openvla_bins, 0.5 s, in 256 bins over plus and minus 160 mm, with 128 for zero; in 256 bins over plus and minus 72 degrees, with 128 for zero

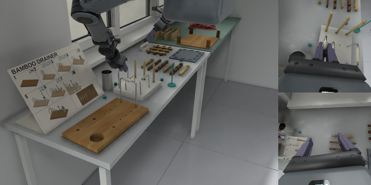R 65 -338 1609, -62 60 51, 28 -45 85, 84. L -83 -128 1448, 33 42 85, 86 23 -45, 16. Base. Camera 1483, 0 -89 -46

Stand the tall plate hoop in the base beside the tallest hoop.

128 128 128 128 128 128 228 123 93 103 128 125 127 0 128 128 128
